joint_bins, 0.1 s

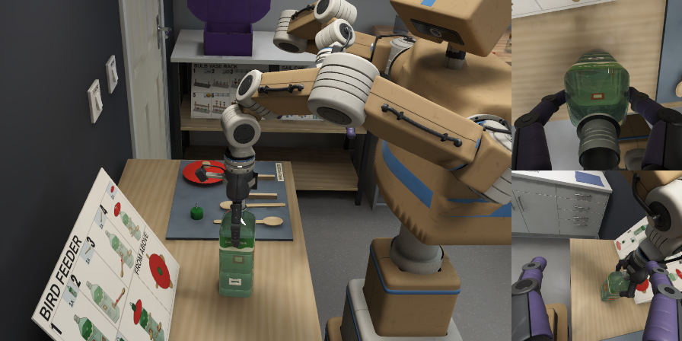R joints 97 19 -54 133 -69 -13 -149, 298 65 381, 25 84 -48, 97 -19 18, 126, tips 0 -74 146, 0 74 147. L joints 119 1 -128 79 -59 34 -108, 447 122 160, 0 0 -100, -10 -99 0, 68, tips 0 44 146, 0 -41 146. Torso joints 549. Base. Camera 460 1011 812, -4 -87 -50, -100 3 3

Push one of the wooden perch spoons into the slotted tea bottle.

128 128 128 128 128 128 128 255 128 128 128 128 128 128 130 128 128 127 127 130 127 106 128 127 127 128 128 128 128 128 128 128
